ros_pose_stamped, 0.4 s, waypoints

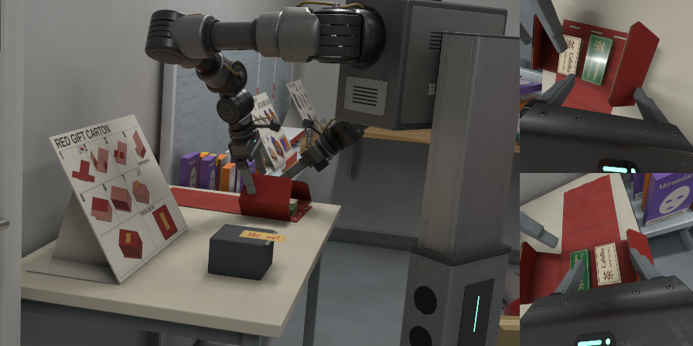R 485 -23 85, 53 50 -68, 61 -79 -10, 81. L 441 125 96, -6 -37 -93, -59 76 -27, 106. Base. Camera -1063 1398 506, 75 -64 -20, -64 -77 7
right_pose: {position: {x: 0.4849, y: -0.0229, z: 0.0851}, orientation: {x: -0.875, y: -0.275, z: -0.359, w: 0.171}}
right_gripper: {position: 0.0809}
left_pose: {position: {x: 0.4413, y: 0.1248, z: 0.0960}, orientation: {x: 0.297, y: -0.935, z: 0.171, w: 0.084}}
left_gripper: {position: 0.1057}
base: {forward: 0.0000, left: 0.0000, turn_left: 0.000}

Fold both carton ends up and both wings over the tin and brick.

right_pose: {position: {x: 0.4981, y: -0.0479, z: 0.0744}, orientation: {x: -0.874, y: -0.297, z: -0.364, w: 0.124}}
right_gripper: {position: 0.0810}
left_pose: {position: {x: 0.4423, y: 0.1240, z: 0.0957}, orientation: {x: 0.297, y: -0.935, z: 0.173, w: 0.084}}
base: {forward: 0.0002, left: 0.0000, turn_left: 0.000}
